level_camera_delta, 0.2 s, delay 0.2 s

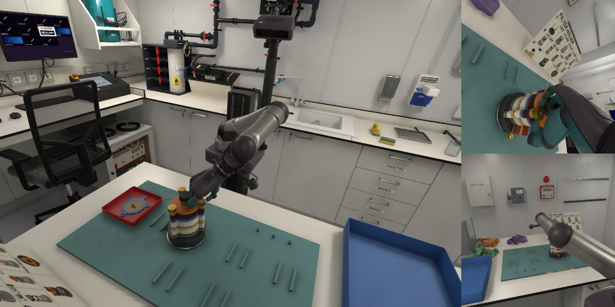R -69 498 566, -21 94 27, -79 0 -61, 21, tips 17 22 106, 17 72 108, 6 44 74, -10 40 66, -21 40 59. Base. Camera 661, 3 47 88, 100 -6 0

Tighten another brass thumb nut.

R499500497501430500501t500500500i500500500m500500500r500500500l500500500
